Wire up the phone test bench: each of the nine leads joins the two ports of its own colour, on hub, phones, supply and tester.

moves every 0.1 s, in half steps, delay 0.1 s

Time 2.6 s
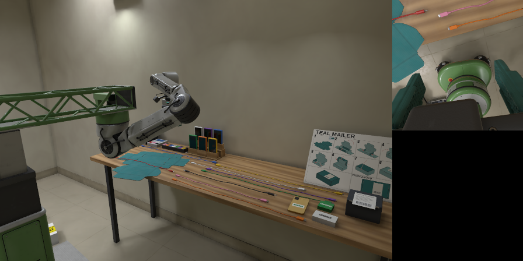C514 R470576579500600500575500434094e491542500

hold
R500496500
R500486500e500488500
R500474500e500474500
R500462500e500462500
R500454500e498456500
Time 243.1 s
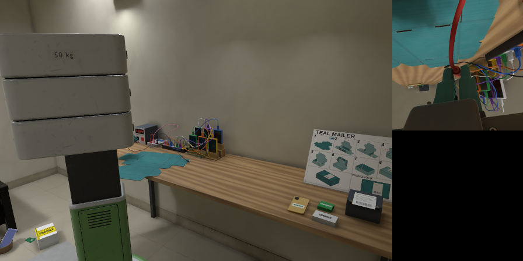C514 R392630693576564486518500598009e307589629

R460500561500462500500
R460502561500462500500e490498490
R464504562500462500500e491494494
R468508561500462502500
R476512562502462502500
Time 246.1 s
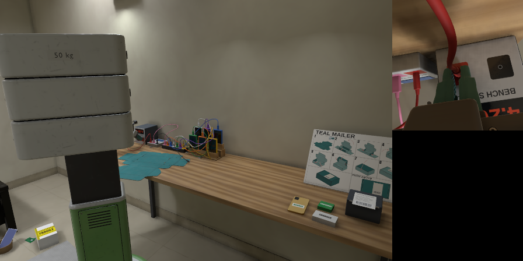C514 R387644754545565561420500560009e325587646

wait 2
R505498503
R500498502502500498510
R500498502502500498508
hold
R502500500
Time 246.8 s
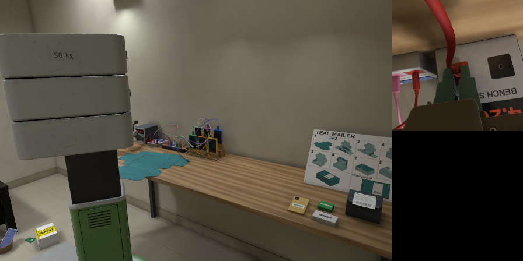C514 R387644755545565561420500560013e325586646

hold
hold
hold
hold
hold
hold
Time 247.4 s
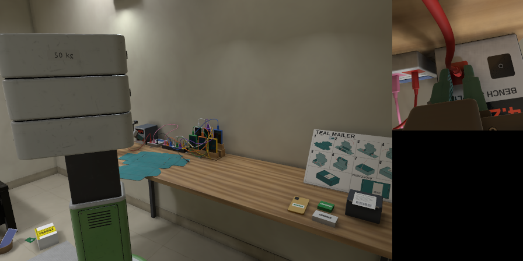C514 R387644755546564562420500560017e325587646

R489480483500502500500e474482490
R477460466500506500500e449470479
R467434456500516500500e438470466
R468418448500528500500e441480460
R471406445500534500500e447480462
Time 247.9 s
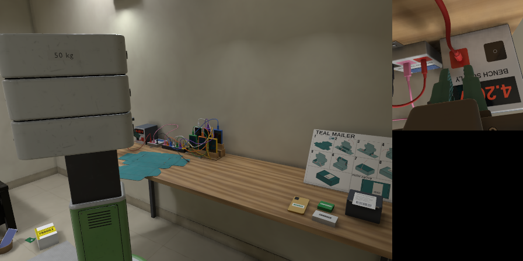C514 R382634747550564558425500566017e317583642

R478410440498538500500e456478468
R498424434498540500500
R522442429500542498500
R549468425500542498500
R570490423500540500500e504506501
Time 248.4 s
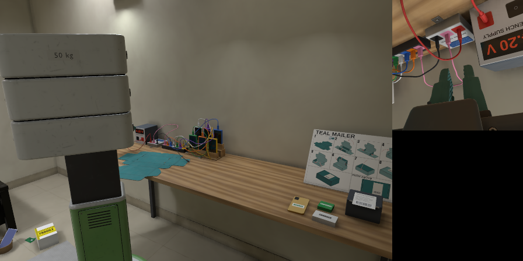C514 R382615730567564537452500587017e307578634

R585504420500540500500e512508509
R591510422500538500500e519512514
R593514422498538500500e525516518
R593514422498536500500e528516521
R591514422500536500500e532516523
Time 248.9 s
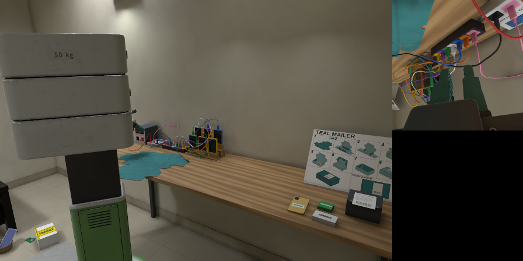C514 R405617710576564512485500599017e310581636

R589514421500538500500e537514527
R589512423500538500500e543512530
R591512424500536500500e548512531
R589514423500536500500e552512532
R589514421500536500500e558510533
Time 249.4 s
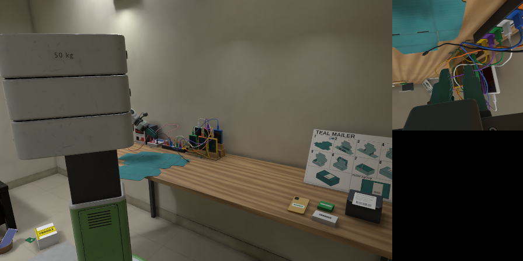C514 R429621690575565486518500598017e320584644

R587514423500536500500e564510535
R587514423500536500500e570510534
R586514425500538500500e577508533
R586512425500536500500e583506533
R584514424500536500500e588506528
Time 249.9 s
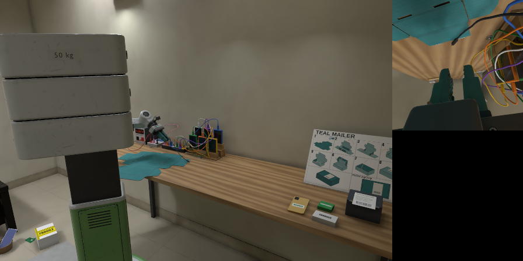C514 R453625669566565462550500586017e338587653

R584518426500536500500e595508523
R584532436500536500500e605512517
R581550448500534500500e611518508
R571568466500530500500e609524497
R559576484500524498500e601526489
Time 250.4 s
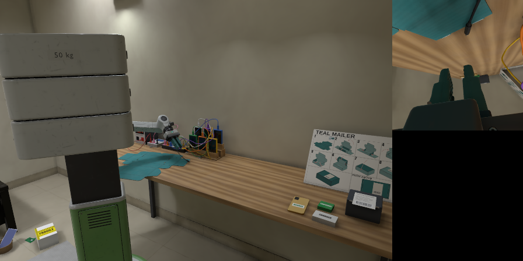C514 R475634653550565442575500566017e364590659

R542566497500518498500e577520486
R525548499500512500500
R512524503
R504508501
hold
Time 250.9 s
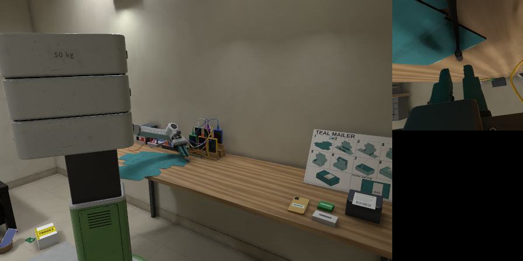C514 R483647652543564436583500556017e383594656

hold
R506512493
R513524488500502500500
R516526485
R511520488
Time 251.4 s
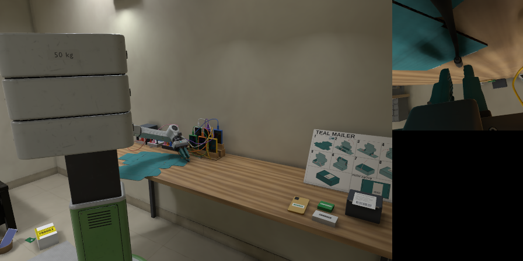C514 R484650650542564436583500555017e385596655

R506512493
hold
hold
hold
R500498500500502500500
R500500500
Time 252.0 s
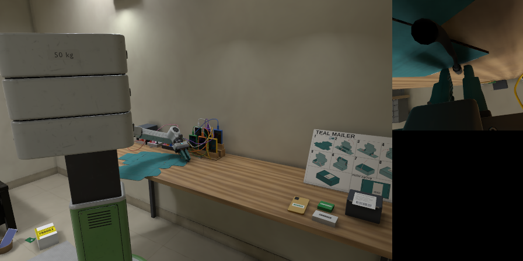C514 R485653649542564436583500555017e386597654

R500504498
R500508498
R500510500
R500500500
hold
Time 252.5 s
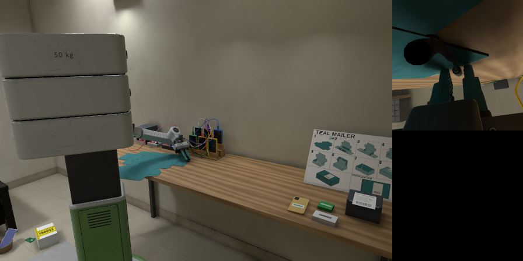C514 R486653649542564436584500555017e387598653

hold
hold
hold
hold
R500500500500500500482
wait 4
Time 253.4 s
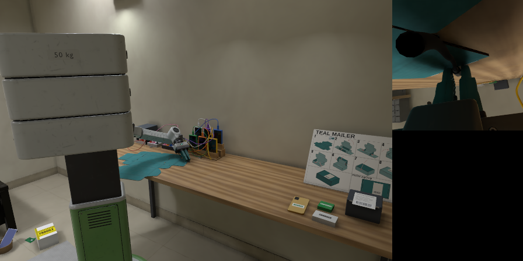C514 R486653649542564436584500555010e387598653

hold
R494476501502496500500
R481454502502492500500
R449446509500484500500
R422452511498474500500e377496508
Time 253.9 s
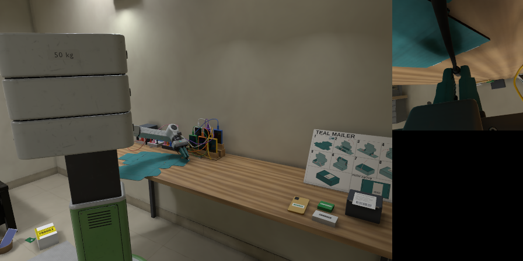C514 R483647649544565438581500558009e383596655

R407454514498468500500e359496498
R404456516498468500500e362494486
R402458519500468500500
R401460523500466500500
R403466532498466500500
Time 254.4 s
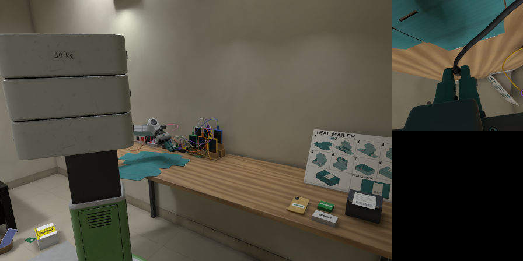C514 R458636654561565454561499579009e348595653

R405472541498466500500e395488454
R405480551500466502500e404484452
R408486557500466500500e417488449
R410492564500466500500
R413496571500466500500
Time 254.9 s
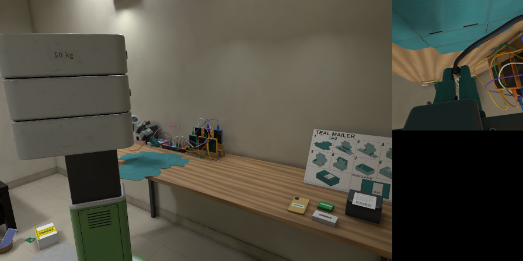C514 R432630666573564475533500595009e321592640

R416498576500466500500
R418500576500466500500e459494462
R415502578500466500500e465492466
R413502577500468500500e470494469
R415502578500468500500e475496472
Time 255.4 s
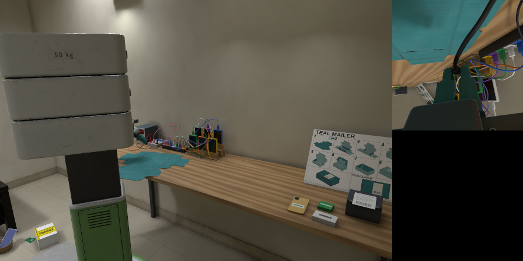C514 R409630686577564499502500600009e308591628

R415500578500466500500
R414500575500466502500
R414502575500466502500
R413500577502466500500e486492489
R413502577502466500500e489490494
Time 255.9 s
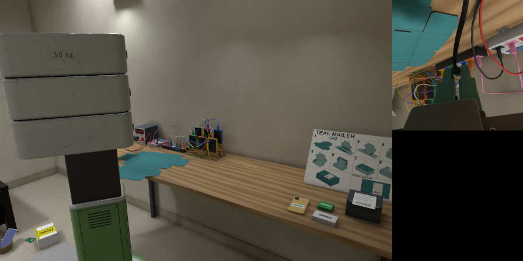C514 R386630706574564521472500596009e303590622

R415502578500466500500e496492499
R421506581500464500500e503494507
R437516591500462500500e514498521
R458528597500462500500e529502537
R484538601502464502500e542504550
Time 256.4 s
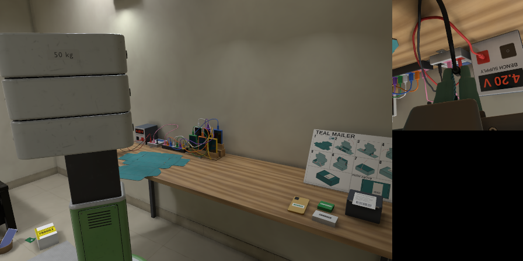C514 R366633729563564544443501582009e303589623

R504544601502464502500e555506559
R519544598502468500500e565506566
R527538590502472500500e571504561
R530524568500480502500
R527512545500488502500
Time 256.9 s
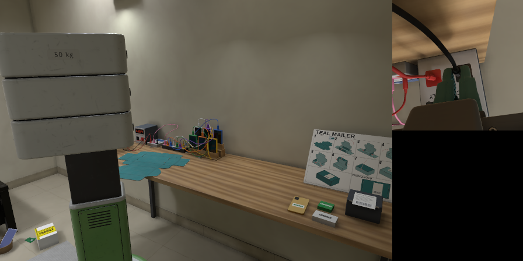C514 R368643754548564560422501563009e318590639

R516502522
hold
R502500500
hold
R504500501
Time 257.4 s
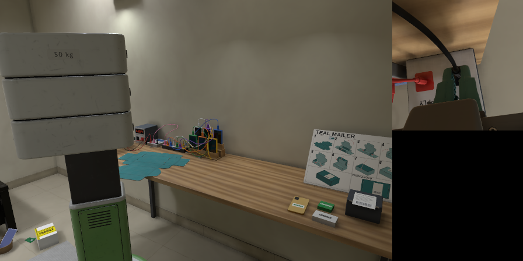C514 R371644758546564561420500560009e324590643

R509498506
R517500514
R519500516
R515500516
R513496517
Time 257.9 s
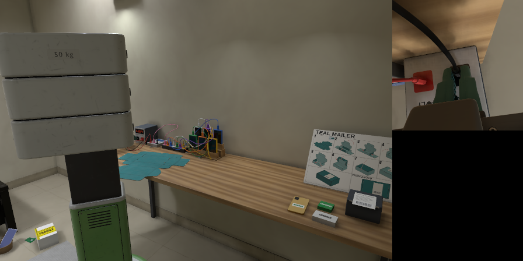C514 R373645761546565561420500560010e327590646

R517498518
R517498514
R518498512
R515498507502500498500
R513498507
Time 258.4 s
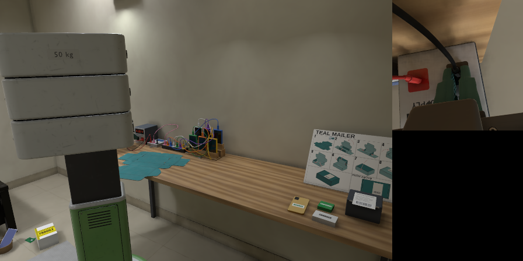C514 R375644764545565561420500560009e332589649

hold
hold
R507498504
R503500503502502498510
R502500500502502498508
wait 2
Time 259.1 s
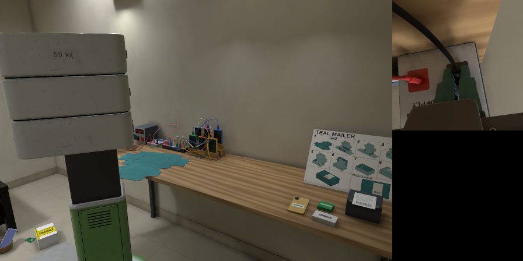C514 R375644764545565561420500560009e332589649

R502498500
hold
hold
hold
hold
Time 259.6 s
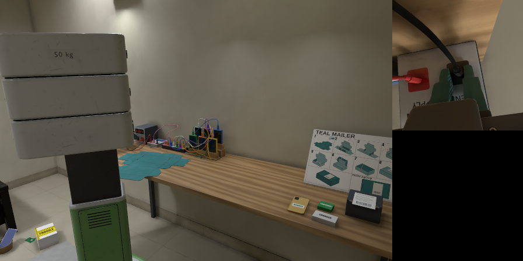C514 R376644764546564561420500560017e332590648

hold
R487482483
R473464465
R456442449e409464456
R453434436e402454450
R446428429e404450442
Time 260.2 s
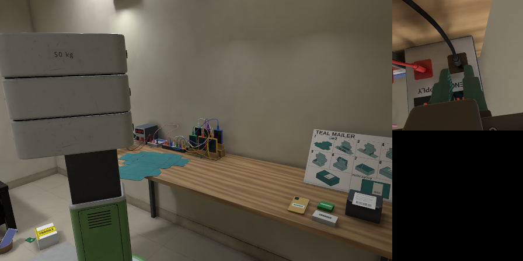C514 R371638757546564562420499560017e320586643

R446428427e414452436
R445430424e422452434
R445432424
R445436426
R450440432
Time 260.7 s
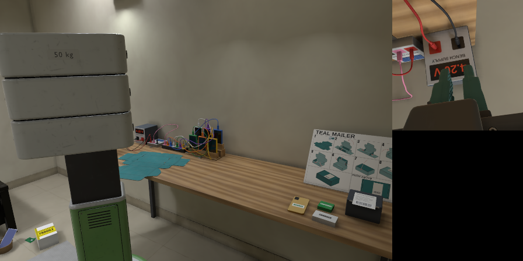C514 R357619738545564562420499560017e298573626

R459454444
R472468461
R486484481e488488481
hold
R500498500
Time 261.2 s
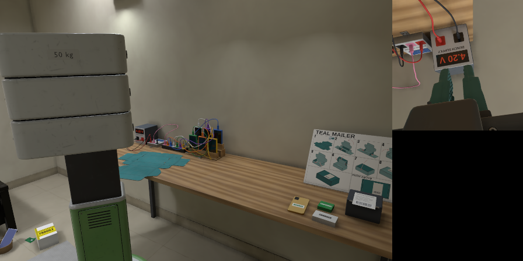C514 R347609726546564562420499560017e289568613

hold
R502498498500500500504
R517496489503506505500
R531494478508512510500
R548490468511520515500
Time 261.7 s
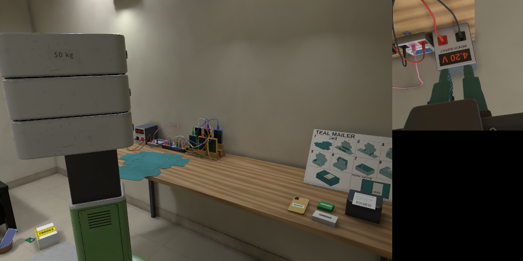C514 R350608724546564561422497562020e289567613

R560488460514524519500
R567486455516526522500
R570486454516528520500e500490502
R569486456516528520500e503504505
R569488456516528522500e505514507
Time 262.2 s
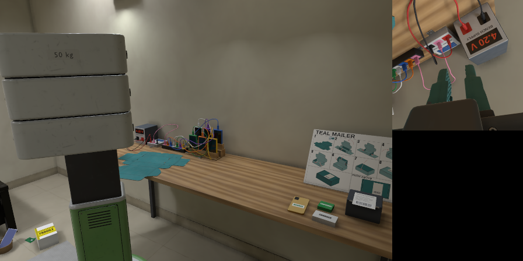C514 R366605713548565559440475576021e288562612

R567486455516526522500e507500514
R567488455516526522500e508482520
R567486455516528522500e509484523
R568486453516528522500e511500523
R568486453516528520500e515502526
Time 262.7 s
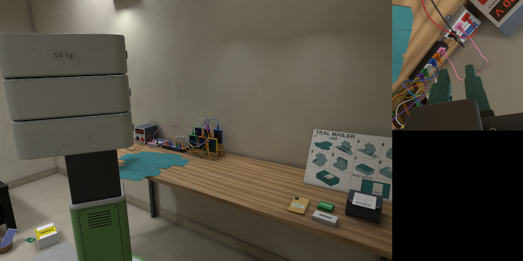C514 R384602702549566557468453582021e290561616

R567486455516526520500e521484535
R567488455516526522500e524468542
R567488455516528522500e527464545
R567488455516528522500e530466548
R569488458516526522500e537464555
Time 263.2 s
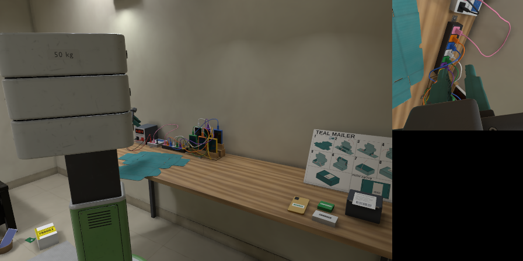C514 R402598690550567554499438578021e295556626

R571488458516526522500e546462559
R568490460516528522500e551460556
R568490460516528522500e559464558
R570492460516526522500e567464560
R572488463516526520500e573460557
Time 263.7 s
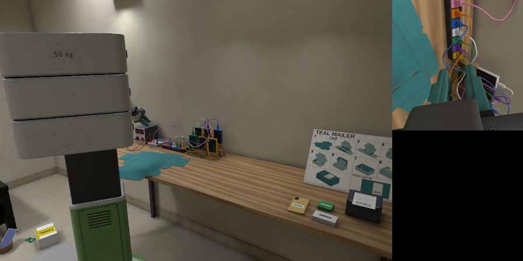C514 R421596679549570552531430565021e308547641

R572494463516526522500e580458554
R571490464516528522500e585458549
R573492465516528522500e590460546
R571492466516526520500e596462539
R573494467516526520500e599464534
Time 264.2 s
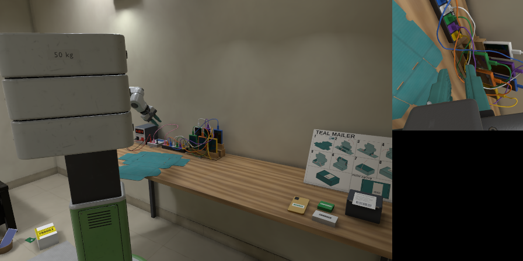C514 R440594670548572550558431543021e330536655

R573494467516528522500e603464527
R574494469516528522500e602466520
R574496469516526522500e601472516
R574494469516526522500e603472508
R575494467516528522500e600472502
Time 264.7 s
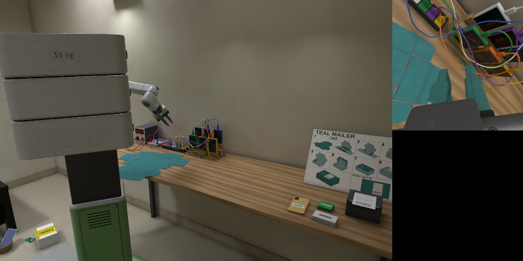C514 R460592662545574550579441517021e356527662

R572494469516528520500
R574494469516526520500e590504501
R574496469516526522500e588512499
R574496469516526522500
R572494469518528520500
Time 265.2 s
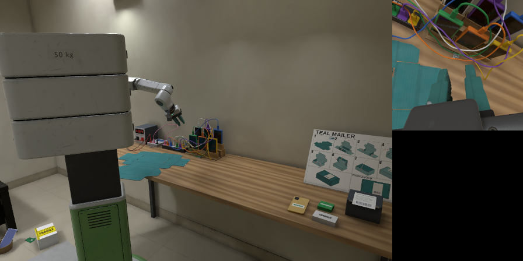C514 R480591653543576549590457488021e382525663

R572494469518528520500
R573498473516526522500e582490473
R574504481514526519500e578496472
R574508488514524519500e572504473
R572518499514524519500e567514474
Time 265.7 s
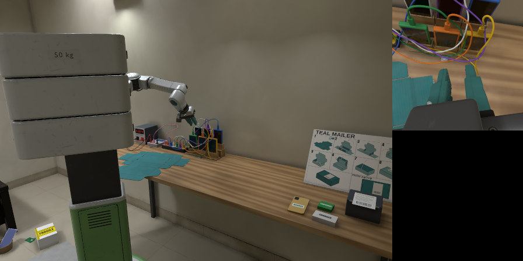C514 R499591647540576550590479461021e404523656

R572528510515524518500e562526477
R567536523513520515500e553530481
R560542527510518512500e547534484
R547536529508514510500
R532528523505508505500
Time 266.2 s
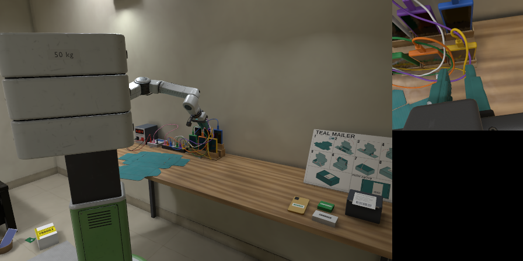C514 R517600652538577552582498443021e420529651

R515514514503504503500
hold
hold
hold
R502502500498500498505
R505508503
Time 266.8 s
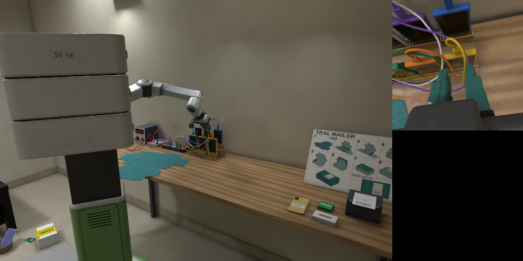C514 R520603654538577552581501441021e423533650

R512520511500500500500
R517530518
R518534522
R515534524
R516532520e511520494
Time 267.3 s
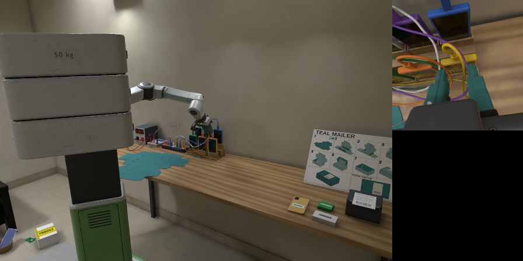C514 R523608658538577552581500441026e425538649

R515528518
R513524515
R507522514
R505512507
hold
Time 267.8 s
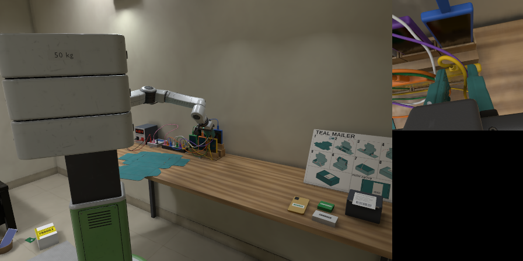C514 R526616662538577552581500441026e428543648

hold
R500500500500500500473
hold
hold
hold
hold
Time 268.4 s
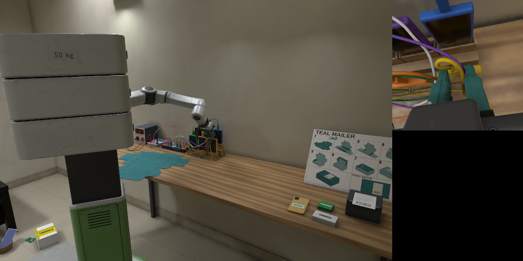C514 R527617663538577552581500441017e428544648

hold
hold
hold
hold
R498504500
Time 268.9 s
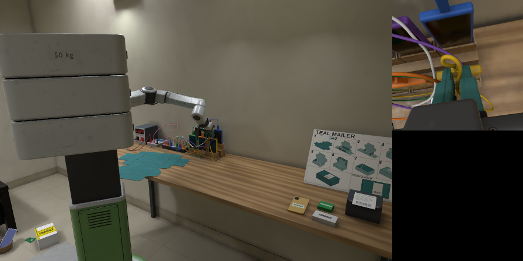C514 R527617663538577552581500441012e428544648

R498510500
R496516499
R496520499
R496520499
hold
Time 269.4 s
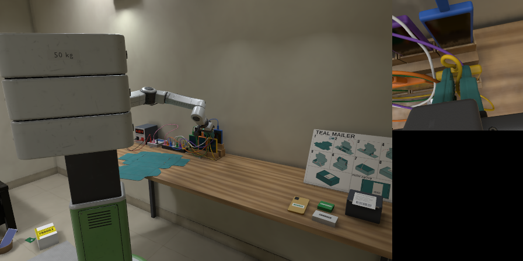C514 R527617663539575553580500441012e428544648

hold
R498510500
R498502500497500503512
hold
R500500500
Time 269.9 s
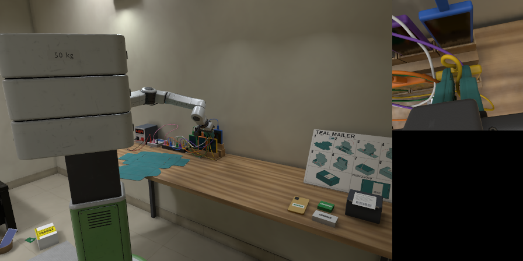C514 R527617663539576553580500441012e428544648

hold
R500500500
hold
R498496498
R492484490e496482501
R484468478e493470503
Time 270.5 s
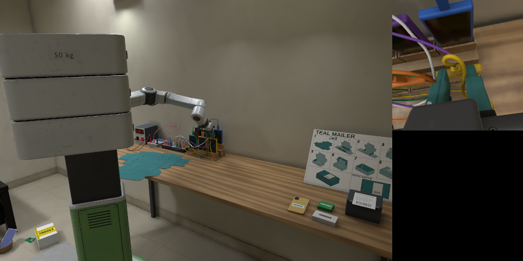C514 R527617662538576552581500441024e428545648

R474450468e487458505
R470438459e480452506
R466430451e477442503
R463426447498500502540e477444501
R455432443500498502540e478442497
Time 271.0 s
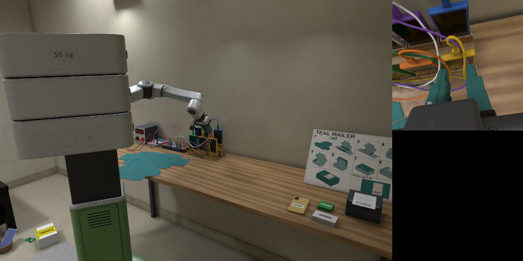C514 R520604653539576552580500441024e423533650

R453446436500498500540e483448494
R450470432500500500540
R450490432500500502538e491490502
R461500446e496512507
R473500463e499514506
